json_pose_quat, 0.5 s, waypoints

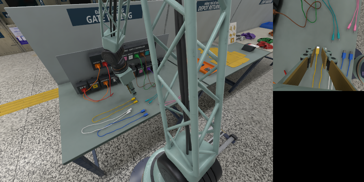R 538 -67 89, 2 -30 -95, -100 -8 0, 25. Base. Head -29 44. Camera 51 171 630, 62 -35 -70, -48 -88 0
{"arm": {"position": [0.538, -0.067, 0.089], "rotation": [0.104, 0.726, -0.671, 0.110], "gripper": 0.025}, "base": [0.000, 0.000, 0.000], "head": [-0.505, 0.776]}

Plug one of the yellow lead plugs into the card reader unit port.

{"arm": {"position": [0.539, -0.059, 0.028], "rotation": [0.099, 0.728, -0.670, 0.108]}}
